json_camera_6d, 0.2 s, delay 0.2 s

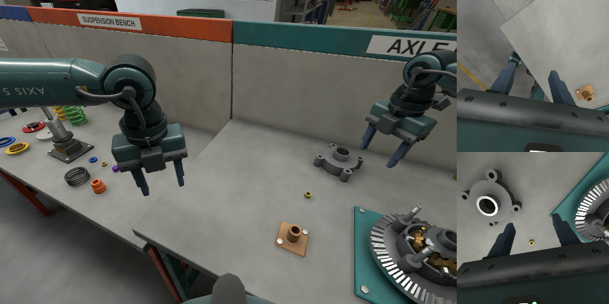R 380 4 512, 0 77 63, 40 58 -71, 66. L -132 64 407, 0 77 64, 93 -23 27, 58. Base. Camera 474, 0 -77 -64
{"right": {"position": [0.380, 0.004, 0.512], "rotation": [0.915, -0.255, 0.313, 0.403, 0.581, -0.707], "gripper": 0.066}, "left": {"position": [-0.132, 0.064, 0.407], "rotation": [-0.355, -0.600, 0.717, 0.935, -0.225, 0.275], "gripper": 0.058}, "base": [0.000, 0.000, 0.000]}

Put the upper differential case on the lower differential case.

{"right": {"position": [0.370, -0.030, 0.605], "rotation": [0.900, -0.283, 0.332, 0.436, 0.576, -0.691], "gripper": 0.066}, "left": {"position": [-0.132, 0.064, 0.407], "rotation": [-0.355, -0.600, 0.717, 0.935, -0.225, 0.275], "gripper": 0.058}, "base": [0.000, 0.000, 0.000]}
